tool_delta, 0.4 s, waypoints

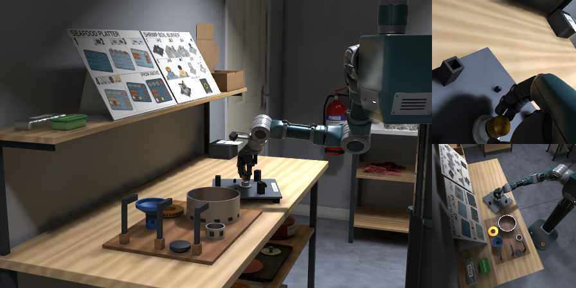R 111 495 1961, 1 100 0, -35 0 94, 30, tips 16 25 125, 23 70 126, 6 69 125, -10 40 62, -22 40 55. Base. Camera 1390, 0 19 98, 100 0 0

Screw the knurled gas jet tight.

R500499500499501407501t500500500i500499500m500500500r500500503l500500504 B500500500
